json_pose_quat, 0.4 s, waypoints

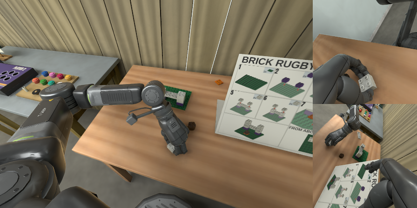R 543 -203 335, 0 0 -100, 1 100 0, 96, tips 15 -12 123, 24 106 124, 6 106 125, -10 40 66, -21 39 60. L 337 112 18, 0 0 -100, 40 92 0, 27, tips 16 -28 123, 23 -70 125, 6 -70 124, -10 -40 65, -22 -39 58. Base. Camera 147 39 503, 55 35 -76, 46 -88 -8
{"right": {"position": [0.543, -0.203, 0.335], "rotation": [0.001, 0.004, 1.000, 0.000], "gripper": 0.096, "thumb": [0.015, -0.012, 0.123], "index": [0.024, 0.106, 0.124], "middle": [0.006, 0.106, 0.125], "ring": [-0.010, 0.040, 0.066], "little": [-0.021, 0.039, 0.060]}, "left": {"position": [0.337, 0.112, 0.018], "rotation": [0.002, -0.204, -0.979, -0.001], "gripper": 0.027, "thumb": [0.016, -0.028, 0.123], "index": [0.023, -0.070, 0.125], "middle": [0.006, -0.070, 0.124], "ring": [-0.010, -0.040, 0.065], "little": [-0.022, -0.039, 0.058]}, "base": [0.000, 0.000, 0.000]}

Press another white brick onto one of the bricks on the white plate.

{"right": {"ring": [-0.010, 0.040, 0.065], "little": [-0.022, 0.039, 0.059]}, "left": {"position": [0.338, 0.112, 0.028], "gripper": 0.011, "thumb": [0.020, -0.064, 0.108], "index": [0.021, -0.050, 0.119], "middle": [0.005, -0.051, 0.118], "ring": [-0.010, -0.040, 0.060], "little": [-0.021, -0.040, 0.055]}}
